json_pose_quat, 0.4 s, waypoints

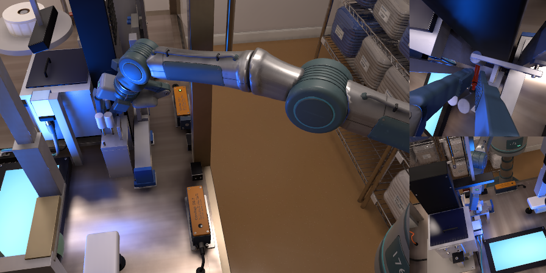R 811 -476 172, 44 -29 -85, -89 -5 -45, 10. Camera 660 264 848, -10 -67 -73, -99 14 0
{"arm": {"position": [0.811, -0.476, 0.172], "rotation": [0.058, -0.673, 0.686, -0.270], "gripper": 0.010}}

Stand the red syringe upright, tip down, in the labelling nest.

{"arm": {"position": [0.812, -0.473, 0.182], "rotation": [0.067, -0.668, 0.690, -0.271], "gripper": 0.008}}
